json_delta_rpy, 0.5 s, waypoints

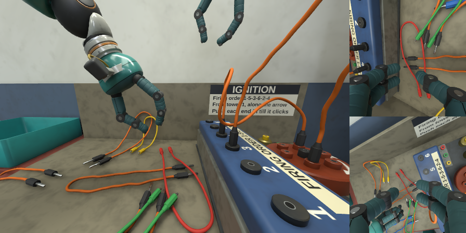R 537 -133 1204, 30 12 -95, -41 -88 -24, 26, tips 0 -22 145, 12 21 147, -12 21 147. L 455 28 1001, -3 -50 -86, 11 86 -50, 24, tips 0 21 146, 12 -20 147, -12 -20 147. Base. Head -4 13. Camera 201 -7 1073, 97 -7 -23, -7 -100 0

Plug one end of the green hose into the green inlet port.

{"right": {"position": {"x": 2.0, "y": -25.0, "z": 11.2}, "rotation": {"roll": -0.2, "pitch": 0.0, "yaw": 0.0}, "thumb": {"thumb_x": 0.0, "thumb_y": 0.2, "thumb_z": -0.1}, "index": {"index_x": 0.0, "index_y": -0.3, "index_z": -0.1}, "middle": {"middle_x": 0.0, "middle_y": 0.0, "middle_z": -0.1}}, "left": {"position": {"x": -37.3, "y": -41.0, "z": -39.2}, "rotation": {"roll": 32.7, "pitch": -4.2, "yaw": -28.1}, "thumb": {"thumb_x": 0.0, "thumb_y": 0.1, "thumb_z": 0.0}, "index": {"index_x": 0.0, "index_y": 0.1, "index_z": -0.1}, "middle": {"middle_x": 0.0, "middle_y": 0.1, "middle_z": -0.1}}}
